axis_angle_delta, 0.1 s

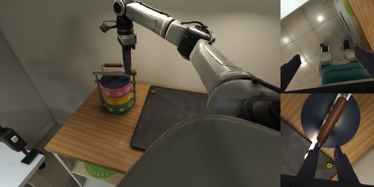R 531 -497 228, 0 0 -100, 83 -56 0, 33. L 334 69 469, 0 0 -100, 0 -100 0, 128. Base. Head -53 39. Camera 123 -67 552, 47 -62 -63, -79 -61 0

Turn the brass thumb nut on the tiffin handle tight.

right position: -0.3 -0.3 0.0; rotation: -0.01 0.01 1.00 27.8; gripper: 3.4
left position: -0.1 -0.1 0.0; rotation: 0.61 -0.79 -0.06 0.1
base: 0.0 0.0 0.0
